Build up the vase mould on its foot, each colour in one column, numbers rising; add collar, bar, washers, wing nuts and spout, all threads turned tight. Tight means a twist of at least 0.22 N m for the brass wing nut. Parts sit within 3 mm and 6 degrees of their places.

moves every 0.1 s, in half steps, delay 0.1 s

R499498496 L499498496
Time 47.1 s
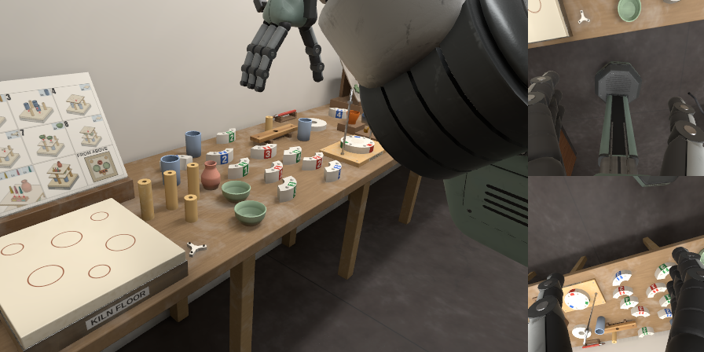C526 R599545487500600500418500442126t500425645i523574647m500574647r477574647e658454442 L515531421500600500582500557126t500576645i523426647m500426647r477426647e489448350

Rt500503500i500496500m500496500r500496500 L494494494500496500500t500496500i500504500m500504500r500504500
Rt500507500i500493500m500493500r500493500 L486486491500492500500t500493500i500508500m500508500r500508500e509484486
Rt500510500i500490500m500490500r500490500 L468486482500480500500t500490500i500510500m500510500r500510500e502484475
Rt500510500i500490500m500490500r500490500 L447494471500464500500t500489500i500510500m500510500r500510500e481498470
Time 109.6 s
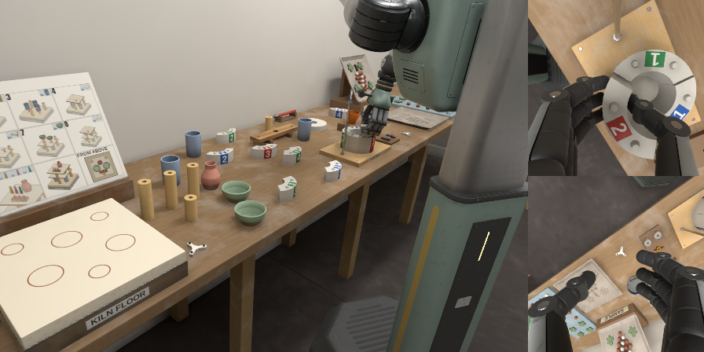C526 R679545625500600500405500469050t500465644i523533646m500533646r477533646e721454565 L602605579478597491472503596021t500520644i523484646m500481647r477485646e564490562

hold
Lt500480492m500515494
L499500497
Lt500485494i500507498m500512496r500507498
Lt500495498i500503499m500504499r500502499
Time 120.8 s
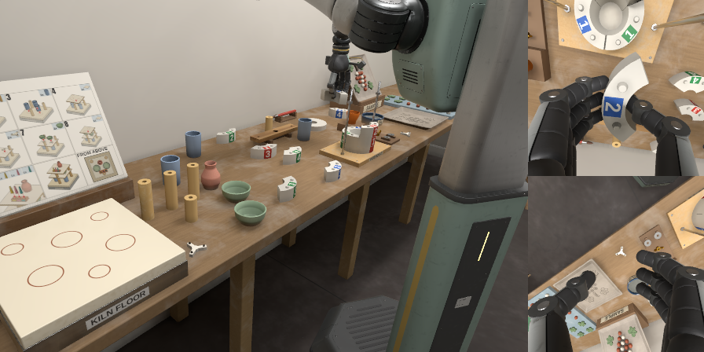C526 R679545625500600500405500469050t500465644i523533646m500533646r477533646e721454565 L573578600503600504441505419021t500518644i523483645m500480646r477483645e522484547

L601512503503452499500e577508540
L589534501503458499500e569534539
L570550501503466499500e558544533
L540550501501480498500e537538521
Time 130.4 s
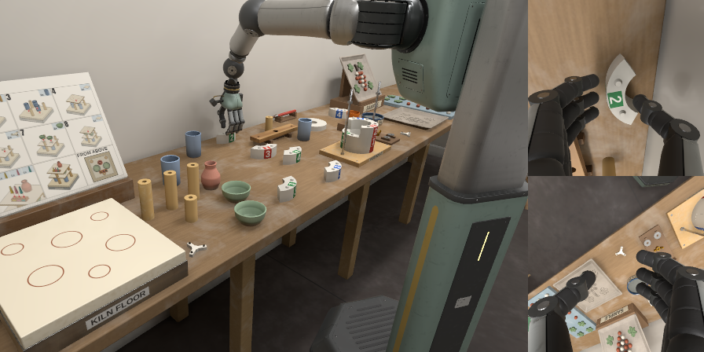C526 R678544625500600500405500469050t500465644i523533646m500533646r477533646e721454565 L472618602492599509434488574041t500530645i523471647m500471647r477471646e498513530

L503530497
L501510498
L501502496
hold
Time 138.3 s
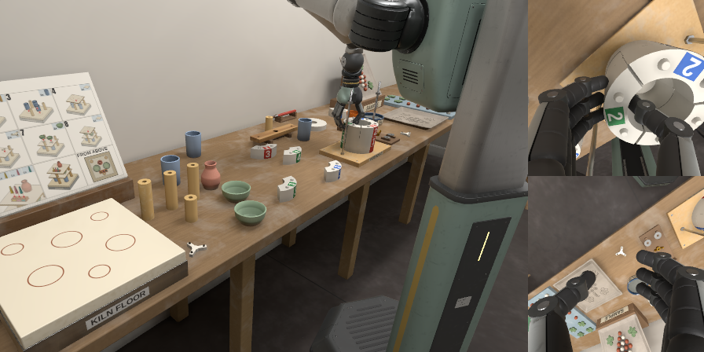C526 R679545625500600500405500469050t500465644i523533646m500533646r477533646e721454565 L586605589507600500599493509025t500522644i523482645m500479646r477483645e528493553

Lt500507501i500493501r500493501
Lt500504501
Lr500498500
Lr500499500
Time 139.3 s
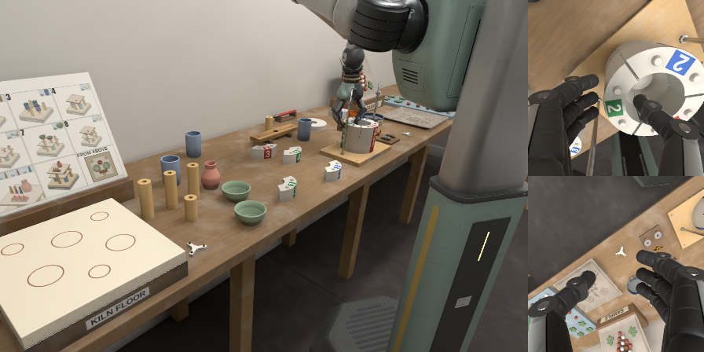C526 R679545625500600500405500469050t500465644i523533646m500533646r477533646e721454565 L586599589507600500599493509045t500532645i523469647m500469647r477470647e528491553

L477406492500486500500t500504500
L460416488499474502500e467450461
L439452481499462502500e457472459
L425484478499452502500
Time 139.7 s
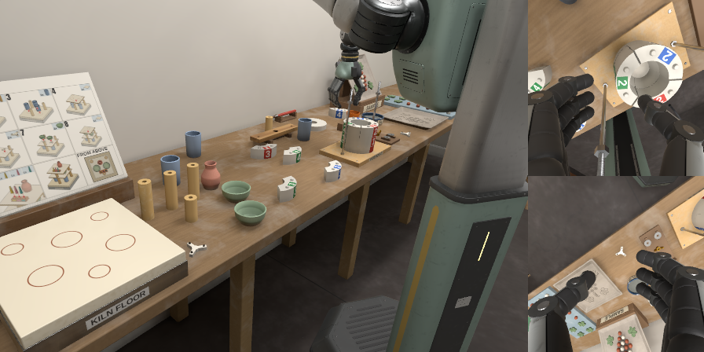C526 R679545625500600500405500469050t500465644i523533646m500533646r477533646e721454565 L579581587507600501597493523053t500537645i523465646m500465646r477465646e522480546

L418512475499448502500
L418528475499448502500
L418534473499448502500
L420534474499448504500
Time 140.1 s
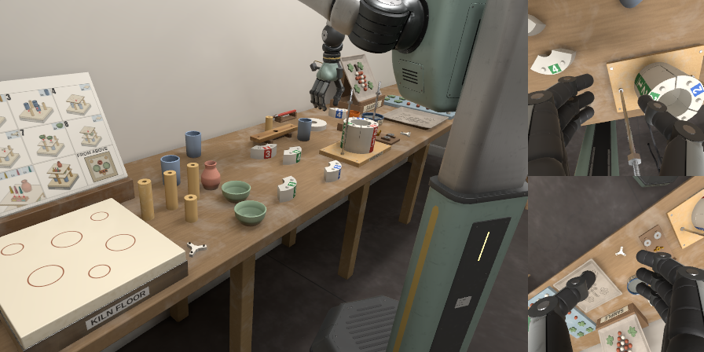C526 R678545625500600500405500469050t500465644i523533646m500533646r477533646e721454565 L562584582505600503580494559054t500537645i523465646m500465646r477465646e509482536

L421534477497450503500e459522465
L420536474497450501500e461524461
L422534475499450502500e461526459
L420534474499448502500e465528460
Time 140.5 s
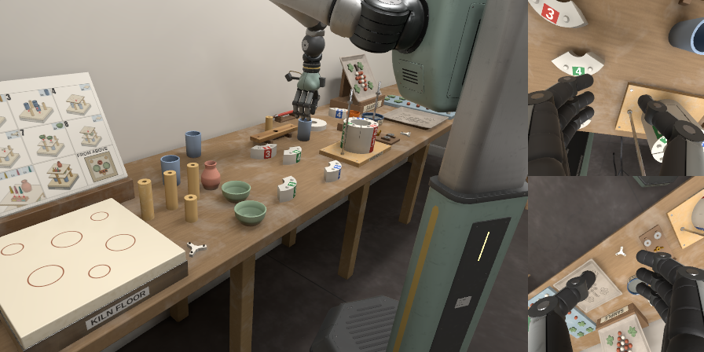C526 R679545625500600500405500469050t500465644i523533646m500533646r477533646e721454565 L544592577503600503551496586054t500537645i523465646m500465646r477465646e499488527

L419532476499448502500
L418534475497448503500
L419536476497448503500
L419534476499448502500
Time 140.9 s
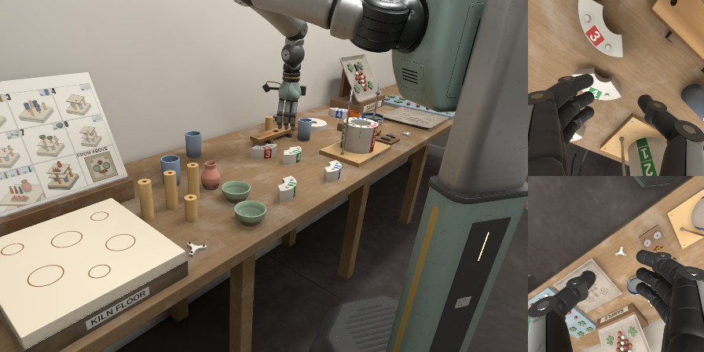C526 R678544625500600500405500469050t500465644i523533646m500533646r477533646e721454565 L526600572501600502515498599054t500537645i523465646m500465646r477465646e491494517

L422534475499448502500e475540457
L428530477497452501500e479538463
L443524482497464501500e486524474
L465514490500478500500e494512487
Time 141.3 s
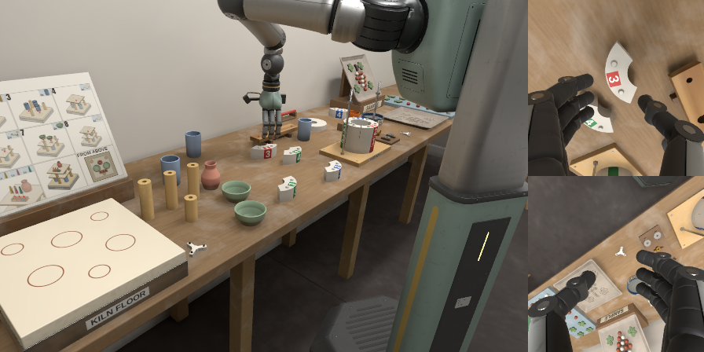C526 R678544625500600500405500469050t500465644i523533646m500533646r477533646e721454565 L511607568500600500480500598054t500537645i523465646m500465646r477465646e486501508

L485506495500488500500e499504497
hold
hold
hold
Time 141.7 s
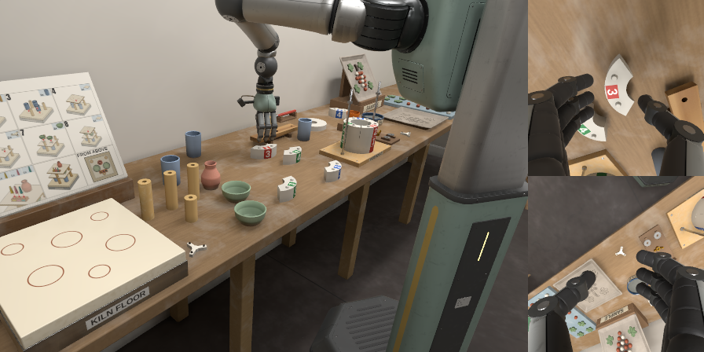C526 R678544625500600500405500469050t500465644i523533646m500533646r477533646e721454565 L506609567500600500470500595054t500537645i523465646m500465646r477465646e485503506

hold
hold
hold
L503498499
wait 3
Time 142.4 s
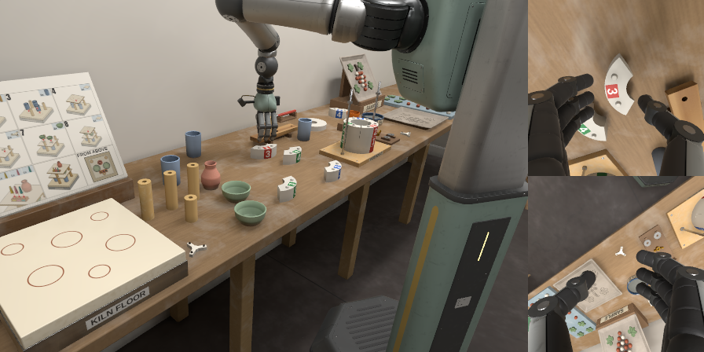C526 R678544625500600500405500469050t500465644i523533646m500533646r477533646e721454565 L507609567500600500470500595054t500537645i523465646m500465646r477465646e485503506

L506514496
L508530494
L508552494e500536511
L506566496e503546516
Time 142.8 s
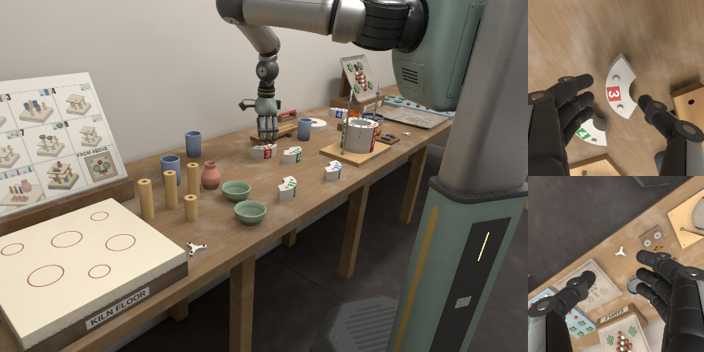C526 R678544625500600500405500469050t500465644i523533646m500533646r477533646e721454565 L508613567500600500470500595054t500537645i523465646m500465646r477465646e485504507

L503556497e505538517
L503534499e505518510
L501516496
L501502498
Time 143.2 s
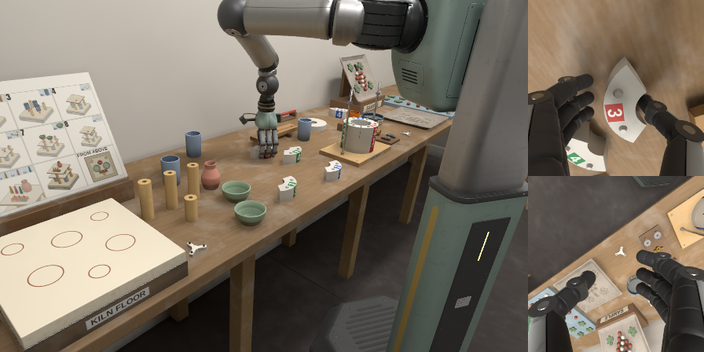C526 R678544625500600500405500469050t500465644i523533646m500533646r477533646e721454565 L508624567500600500470500595054t500537645i523465646m500465646r477465646e486512509

hold
Lt500498500i500501500m500502500r500501500
Lt500495500i500505500m500505500r500505500
Lt500491500i500508500m500508500r500508500
Lt500489500i500511500m500511500r500511500
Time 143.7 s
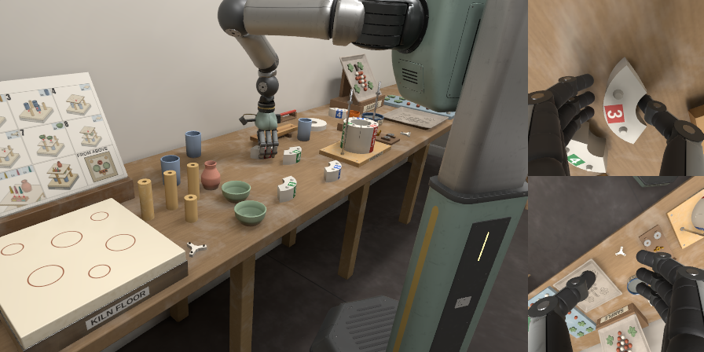C526 R678544625500600500405500469050t500465644i523533646m500533646r477533646e721454565 L508625567500600500470500595051t500535645i523466646m500467647r477466646e486512509

Lt500488500i500512500m500512500r500512500
Lt500497499i500501500m500501500r500501500
Lt500488496i500505499m500505499r500505499
Lt500478491i500509497m500510497r500509497
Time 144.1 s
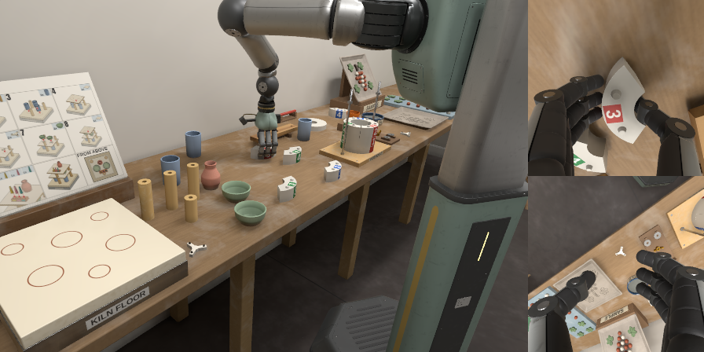C526 R678544625500600500405500469050t500465644i523533646m500533646r477533646e721454565 L508625567500600500470500595030t500525645i523477646m500477647r477477646e486512509

Lt500470486i500515495m500516495r500515495
Lt500475488m500518494
Lt500474488i500516495m500522493r500515496
hold
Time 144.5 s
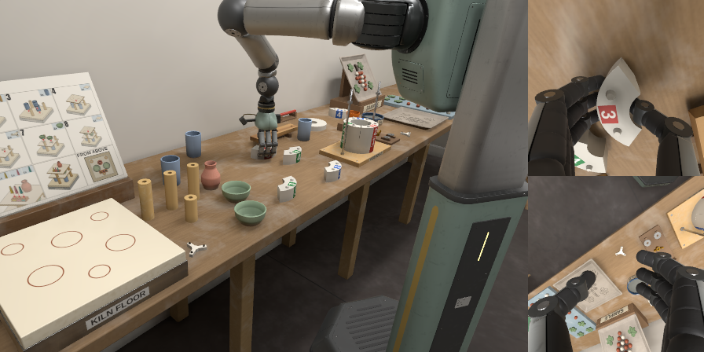C526 R678544625500600500405500469050t500465644i523533646m500533646r477533646e721454565 L508625567500600500470500595025t500519643i523479646m500476647r477480645e486512509

Lt500475488r500514495
L503496499t500476489i500514496m500520493r500513496
L506484500500502500500t500477490i500513496r500512496
L516464503m500519493r500511496
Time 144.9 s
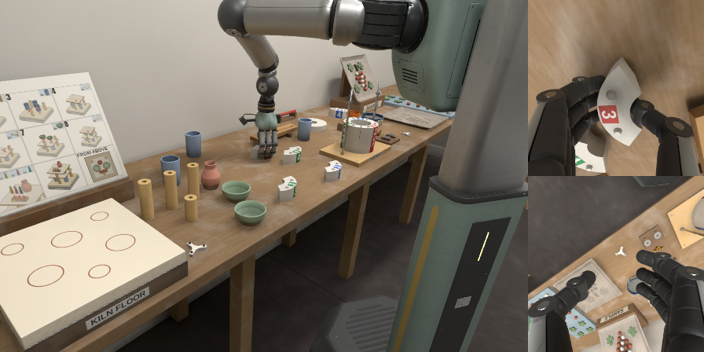C526 R678544625500600500405500469050t500465644i523533646m500533646r477533646e721454565 L508625567500600500470500595025t500519643i523480646m500477647r477481646e486512509

L536440513500502500500t500478491
L557422518498504499500t500479491i500512496m500518494
L569416522496506499500r500510496
L574416524496506499500
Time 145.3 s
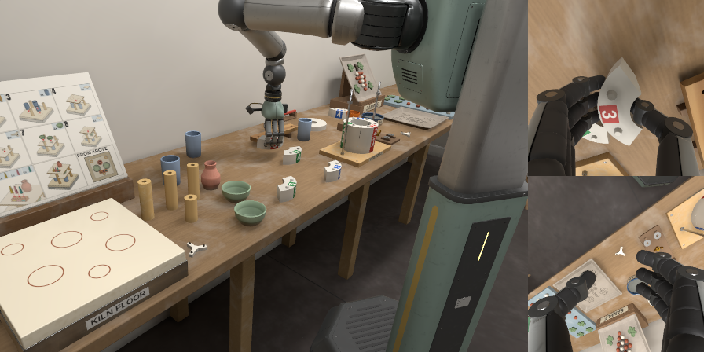C526 R678544625500600500405500469050t500465644i523533646m500533646r477533646e721454565 L515613569501600499472501596025t500520643i523480646m500477647r477481646e487507511

L574420524496506499500i500511496e531458551
L576420525496508499500t500479492e540438556
L578422525496508499500e548428557
L578422525496506499500e552428552
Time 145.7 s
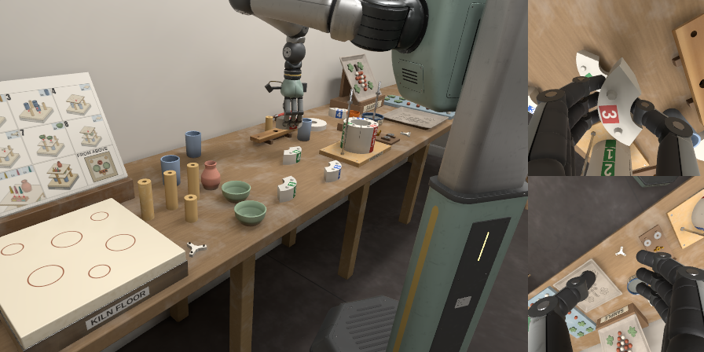C526 R678544625500600500405500469050t500465644i523533646m500533646r477533646e721454565 L532596574501600497477504597025t500520643i523480646m500477647r477481646e493497521

L578422525496506499500e552438546
L578424525496506499500e561436545
L578424525496506499500e565434540
L576422525496506499500t500480492i500510497m500517494r500509497e569430533
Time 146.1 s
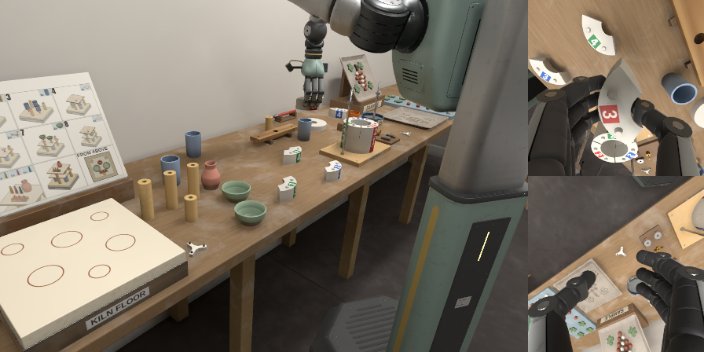C526 R678545625500600500405500469050t500465644i523533646m500533646r477533646e721454565 L549579580501600494482507598025t500520644i523480646m500477647r477481645e504482531

L576424525496508499500t500481492e569440528
L576424525498508499500e569450526
L577426523497506497500e576444518
L569432520497506497500e573450515
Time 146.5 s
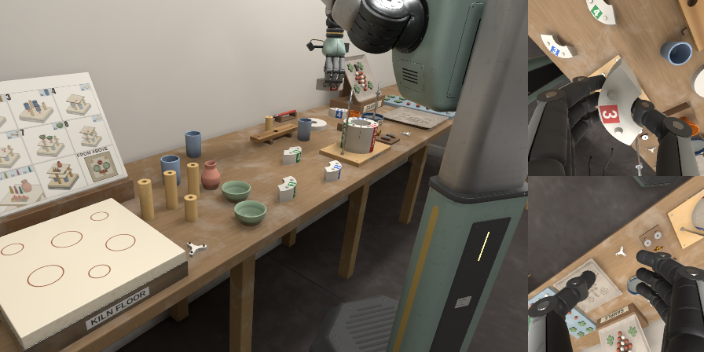C526 R679545625500600500405500469050t500465644i523533646m500533646r477533646e721454565 L564565585501600491487509599025t500520644i523480646m500477647r477481645e520468537

L554444517498504499500e559468512
L533464509498502499500
L514482503
hold
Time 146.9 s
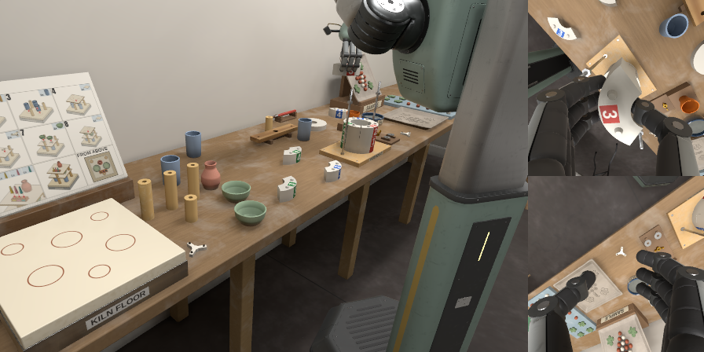C526 R679545625500600500405500469050t500465644i523533646m500533646r477533646e721454565 L578551589502599489490512599025t500520644i523480646m500477647r477481645e532460539

hold
hold
hold
hold
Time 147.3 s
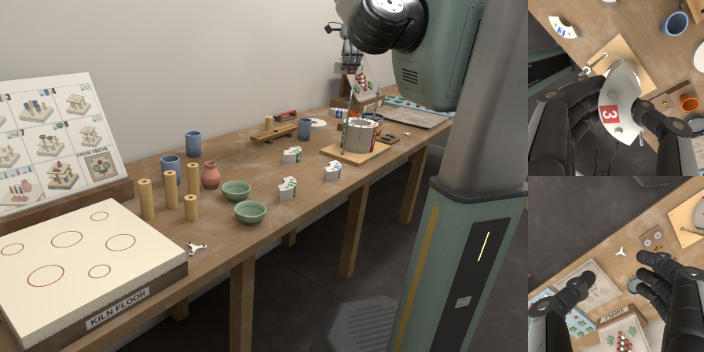C526 R678544625500600500405500469050t500465644i523533646m500533646r477533646e721454565 L578550589502599488491512599025t500520644i523480646m500477647r477481645e533460539

hold
L497498497
hold
L497498497
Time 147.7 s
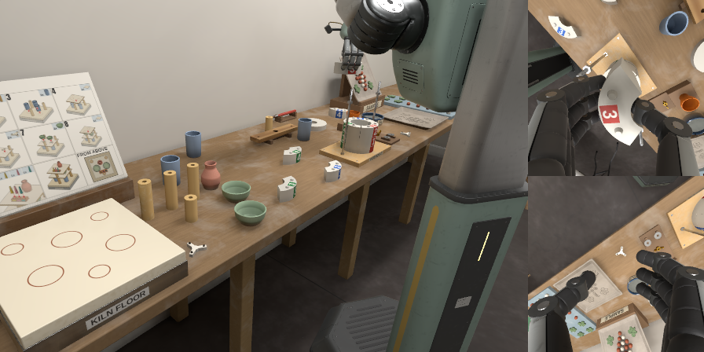C526 R679545625500600500405500469050t500465644i523533646m500533646r477533646e721454565 L578550590502599488491512599025t500520644i523480646m500477647r477481645e533460539

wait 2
B500498502
B498491508
B497481517
B496471525
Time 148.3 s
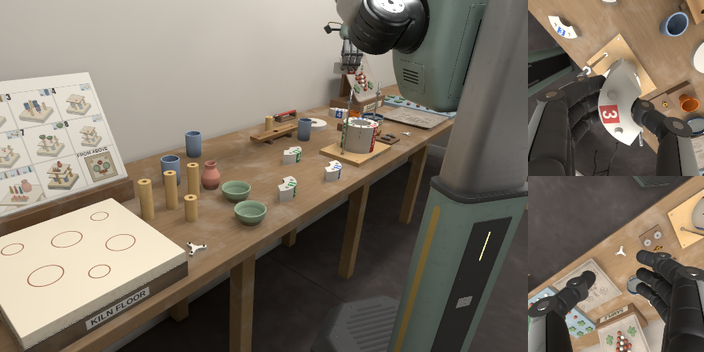C526 R678544626500600500405500468050t500465644i523533646m500533646r477533646e722454566 L578551589502599488490512599025t500520644i523480646m500477647r477481645e534460539

B494462533
B493456539
B493449545
B493443550
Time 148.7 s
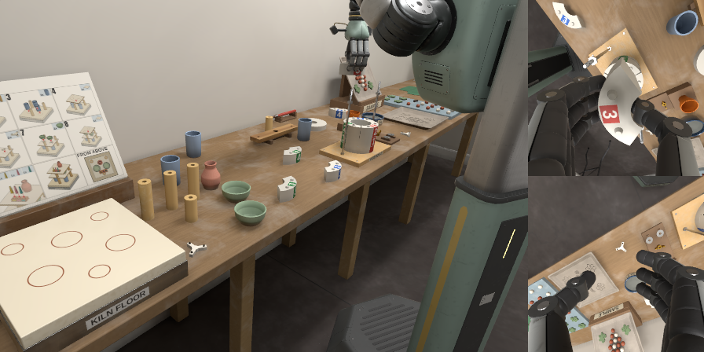C526 R680544633500600500409500459050t500465644i523533646m500533646r477533646e728454577 L584550586503599489480512597025t500520644i523480646m500477647r477481645e544460532

B492440553
B492438555
B493438555
B493440553
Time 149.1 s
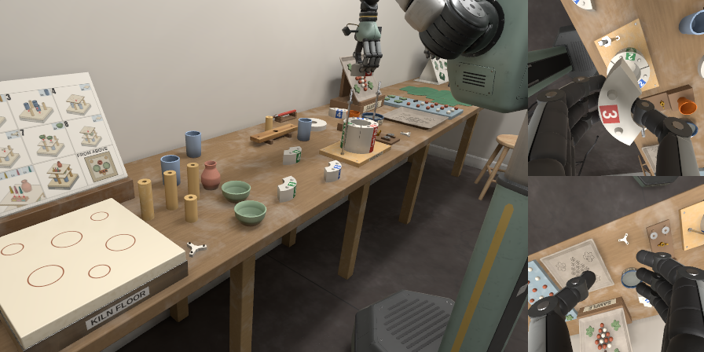C526 R680544644500600500416500445050t500465644i523533646m500533646r477533646e737454598 L593551584505599489465512593025t500520644i523480646m500477647r477481645e562460523

B493444550
Lt500482493 B493448547
B494454541
B494460535
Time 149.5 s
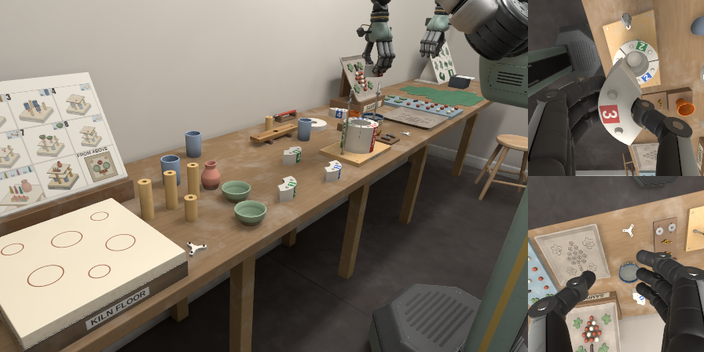C526 R679545656500600499426500433050t500465644i523533646m500533646r477533646e741454618 L602550583506599490451512586025t500520644i523480646m500477647r477481645e580460518

B495470527
B496479519
B498488511
hold
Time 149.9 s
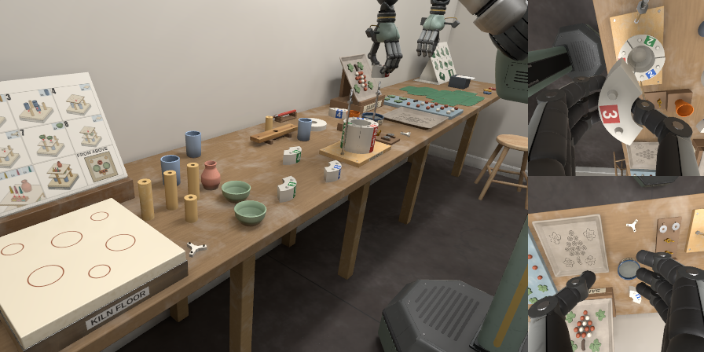C526 R677545662500600499432500427050t500465644i523533646m500533646r477533646e743454630 L607550582507599491444512582025t500520644i523480646m500477647r477481645e591460516

hold
hold
hold
hold
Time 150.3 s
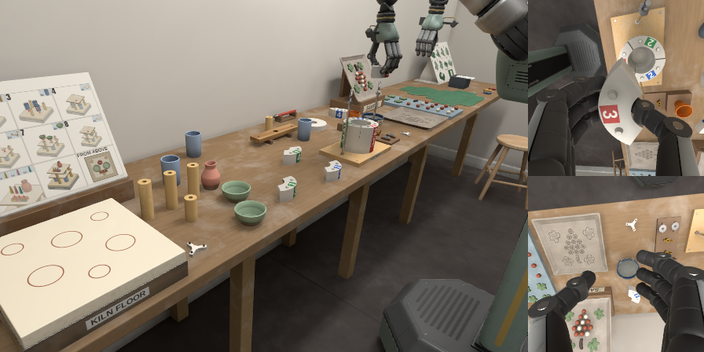C526 R676544662500600500433500426050t500465644i523533646m500533646r477533646e743454631 L606551582508599491443512581025t500520644i523480646m500477647r477481645e592460515

hold
hold
hold
hold
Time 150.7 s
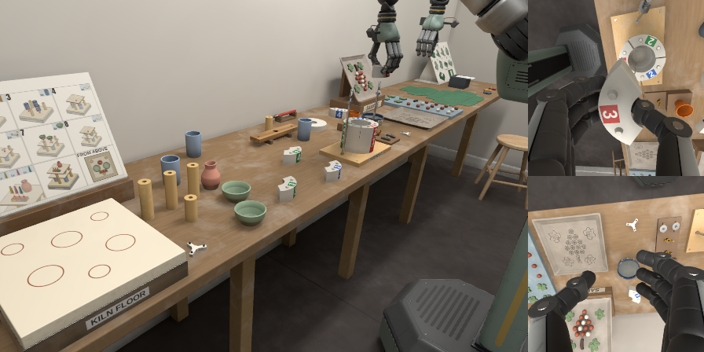C526 R677545663500600499432500426050t500465644i523533646m500533646r477533646e743454631 L607550582507599491443512581025t500520644i523480646m500477647r477481645e592460516

L499496496
L501498496
L499520496502500501500
L498548495504498501500
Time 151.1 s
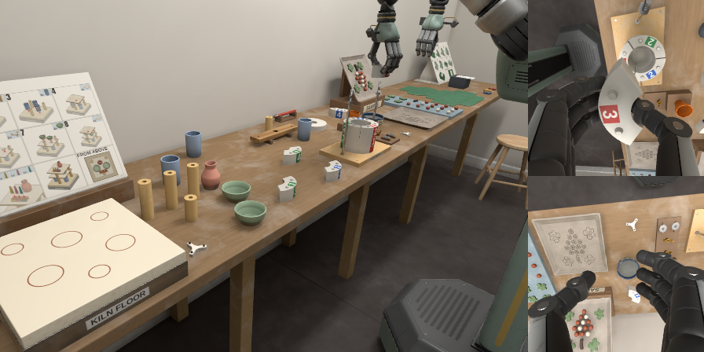C526 R676545662500600500433500426050t500465644i523533646m500533646r477533646e743454631 L607550582507599491443512581025t500520644i523480646m500477647r477481645e592460516

L496574492504498501500
L494590492503498503500
L494592492503498503500
L498586493504498501500
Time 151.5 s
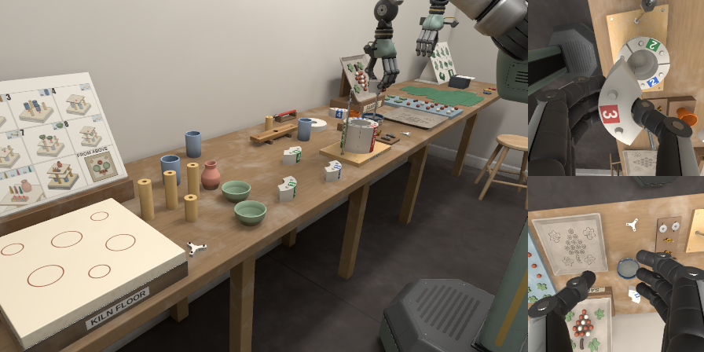C526 R676545662500600500432500426050t500465644i523533646m500533646r477533646e743454631 L606566581506600493442509581025t500520644i523480646m500477647r477481645e587468517

L500562494504498501500e488534511
L498538493e497518509
L499516496
L501504496502500501500
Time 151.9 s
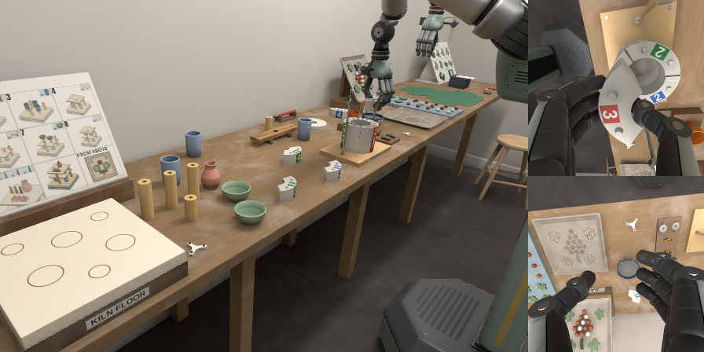C526 R676545663500600500433500426050t500465644i523533646m500533646r477533646e743454631 L605580581505600495441507580025t500520644i523480646m500477647r477481645e584476519

hold
hold
hold
hold
L497510501498502499500
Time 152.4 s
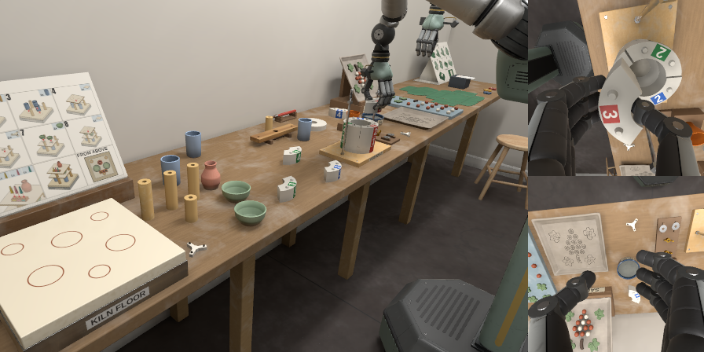C526 R676545663500600500432500426050t500465644i523533646m500533646r477533646e743454631 L605581581505600495441507580025t500520644i523480646m500477647r477481645e583476519

L497526503
L499540502
L500546500
L501542496
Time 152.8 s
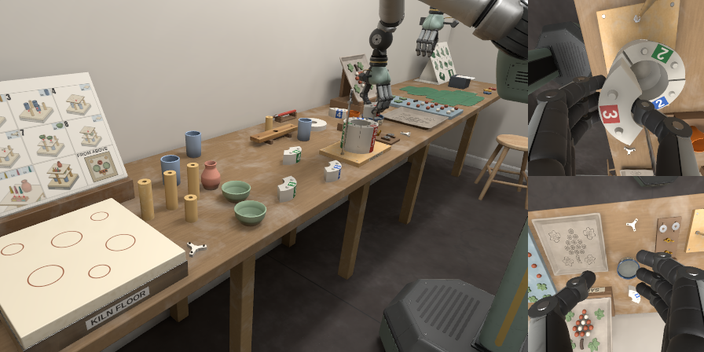C526 R677545663500600500432500426050t500465644i523533646m500533646r477533646e743454631 L605586582505600494441508581025t500520644i523480646m500477647r477481645e584480522

L502530494
L501520496
L499514496
hold
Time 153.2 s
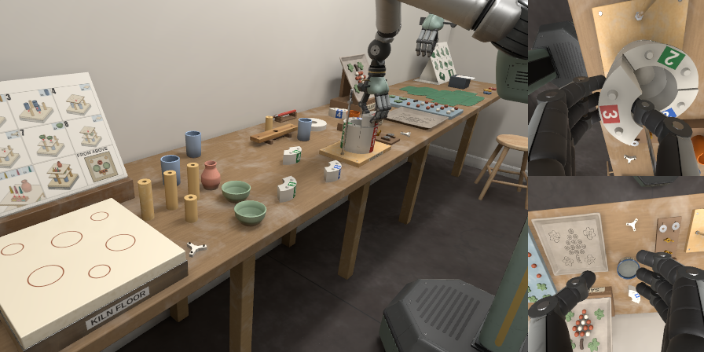C526 R676545663500600500433500426050t500465644i523533646m500533646r477533646e743454631 L605594582505600494441508581025t500520644i523480646m500477647r477481645e583485524

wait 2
L501502498t500491497i500505499m500509497r500504499
Lt500501500i500501500m500501500r500501500
Li500499500m500499500r500499500
hold
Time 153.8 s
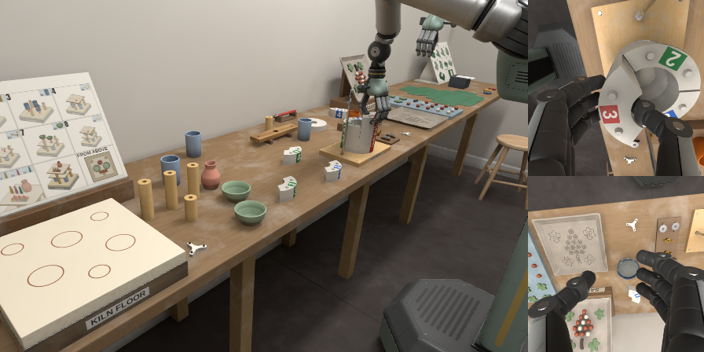C526 R677544662500600500433500426050t500465644i523533646m500533646r477533646e743454631 L605595581505600494441507581028t500522644i523480646m500476647r477481646e583485524

Lt500501500i500499500m500499500r500499500
Li500499500m500499500r500499500
Lt500505500i500495500m500495500r500494500
Lt500509500i500490500m500492499r500489500
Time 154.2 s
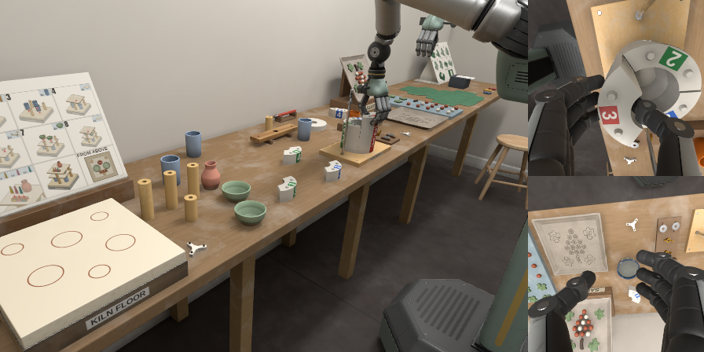C526 R676545663500600499432500426050t500465644i523533646m500533646r477533646e743454631 L605595582505600494441508581030t500523644i523478646m500475647r477479646e583485524

Lt500510501i500490501m500492500r500489501
Lt500508501m500496500
Li500497500
Lt500503500
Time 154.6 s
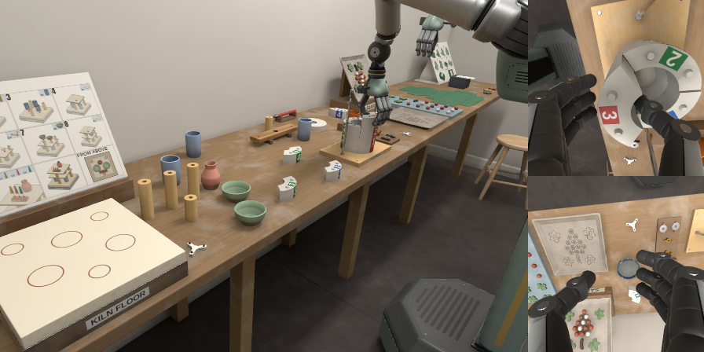C526 R677545663500600500432500426050t500465644i523533646m500533646r477533646e743454631 L605595582505600494441508581046t500531645i523468647m500467647r477469647e583485524

hold
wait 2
L499480497t500502500i500498500m500499500r500498500
L499460497t500503500i500497500m500497500r500497500
L500432494
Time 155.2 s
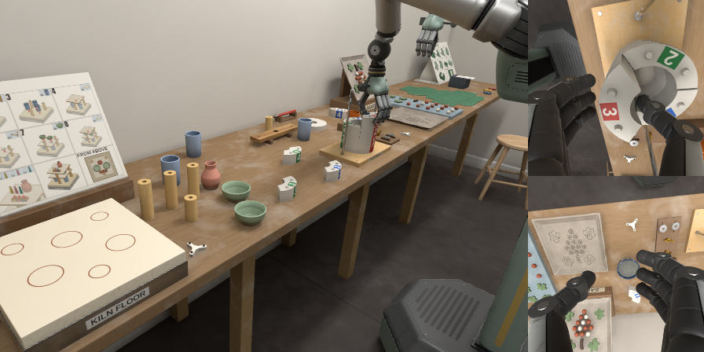C526 R676545663500600499432500426050t500465644i523533646m500533646r477533646e743454631 L605592582505600494441507581050t500535645i523467646m500467647r477467647e583484524

L500410487m500498500e507444473
L500408468500496500500e501442456
R501498496 L500428445500490500500e490458439
L498472421502484501500e475484427
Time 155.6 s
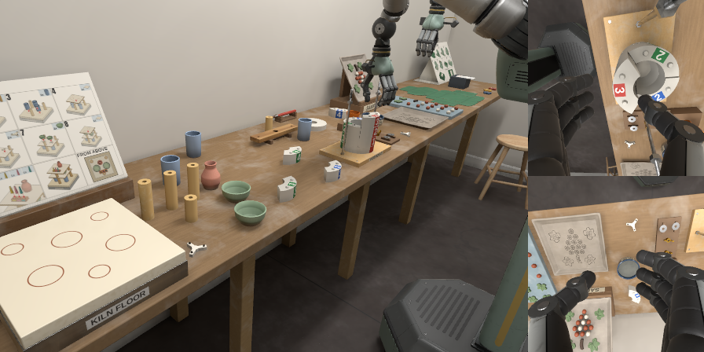C526 R677545663500600499433500426050t500465644i523533646m500533646r477533646e743454631 L605577579505600495440507580054t500537645i523465646m500465647r477465647e583473517

L496514403502482501500
L491540399502482501500
L487552404501480503500
L475560413501480503500
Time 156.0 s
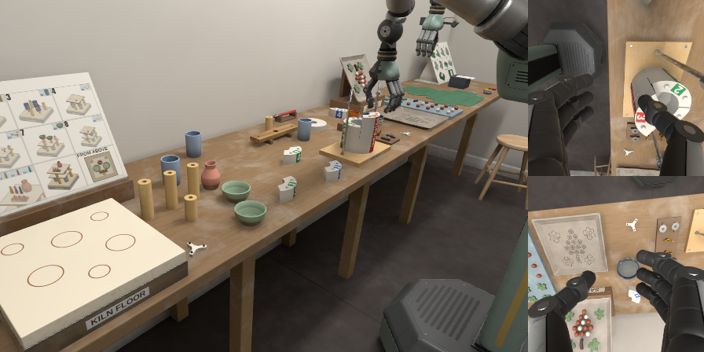C526 R676544662500600500433500426050t500465644i523533646m500533646r477533646e743454631 L603579557504600497429505570054t500537645i523465646m500465647r477465647e576474499

L462562421499480502500
L445562432499480502500
L432562440501480504500e478558431
L421558453501482504500e480568431
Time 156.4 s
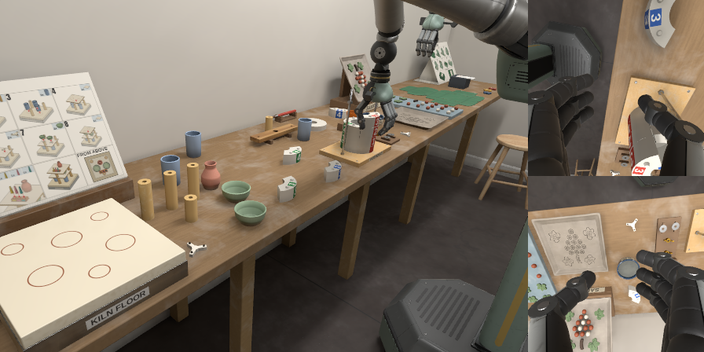C526 R677545662500600499432500426050t500465644i523533646m500533646r477533646e743454631 L595591543504600498420504560054t500537645i523465646m500465647r477465647e570484484

L416554462501482503500e488564445
L414554468501482504500e491558452
L421550472501484504500e495552465
L440536479501488503500
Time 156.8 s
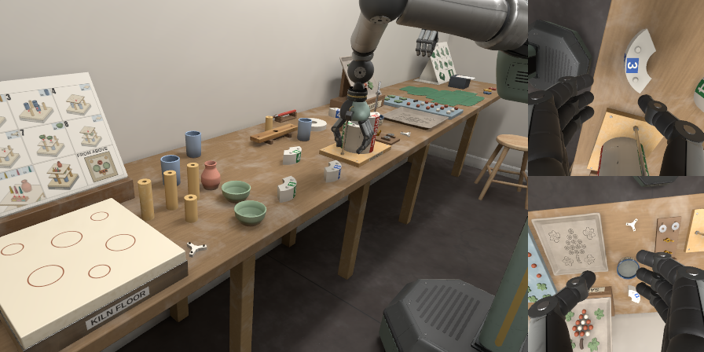C526 R676544662500600500432500426050t500465644i523533646m500533646r477533646e743454631 L577604534502600500412501548054t500537645i523465646m500465647r477465647e567498470

L461522484501492503500
L484510492
L499502497499498502500
hold
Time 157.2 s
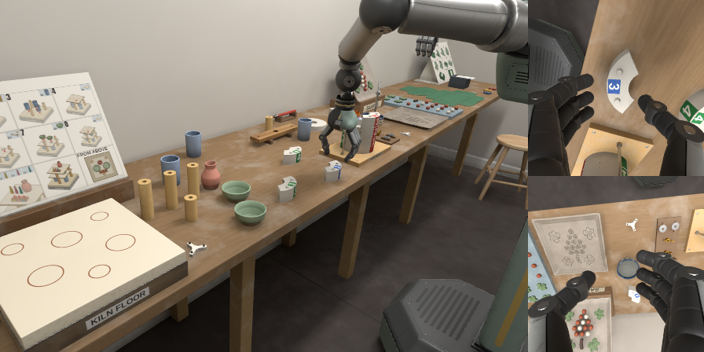C526 R676544662500600500432500426050t500465644i523533646m500533646r477533646e743454631 L567610531500600500409500542054t500537645i523465646m500465647r477465647e567502466

hold
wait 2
L502498501
hold
hold
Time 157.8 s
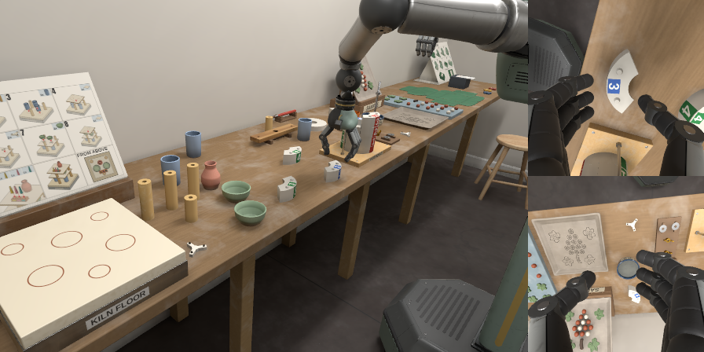C526 R676544662500600500433500426050t500465644i523533646m500533646r477533646e743454631 L567610531500600500409500542054t500537645i523465646m500465647r477465647e567502467

hold
L503512499
L504530501
L504550501e495536513
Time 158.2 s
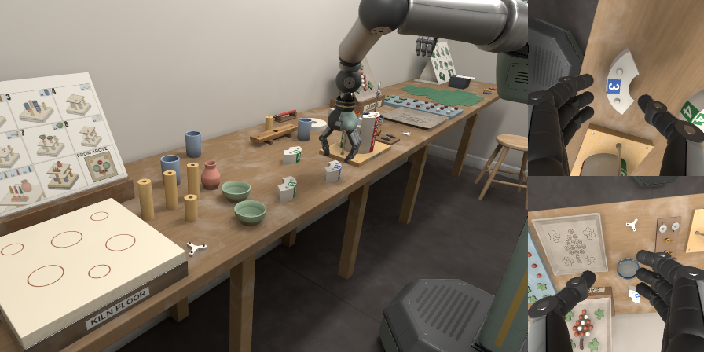C526 R676544662500600500432500426050t500465644i523533646m500533646r477533646e743454631 L567612531500600500409500542054t500537645i523465646m500465647r477465647e566503467

L503562499e496548511
L503552499
L503534499
L503514499
